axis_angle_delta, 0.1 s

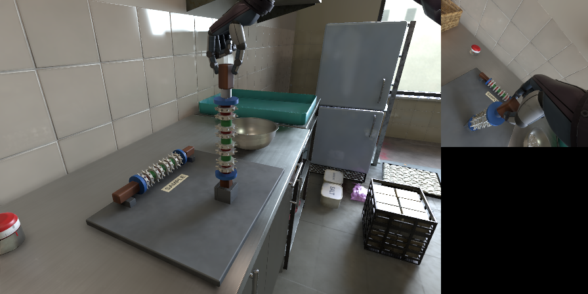R 476 -67 321, 0 0 -100, 100 -2 0, 14, tips 12 20 104, 13 57 105, 6 36 54, -8 34 49, -18 33 43. Base. Camera 284 401 372, 37 -84 -40, -92 -40 -1

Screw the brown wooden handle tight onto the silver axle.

position: 0.0 -0.2 0.0; rotation: 0.01 0.01 1.00 25.3; gripper: 2.3; thumb: 0.0 -0.7 0.0; index: 0.0 0.7 0.0; middle: 0.0 0.0 0.4; ring: 0.0 0.0 0.2; little: 0.0 0.0 0.2
base: 0.0 0.0 0.0
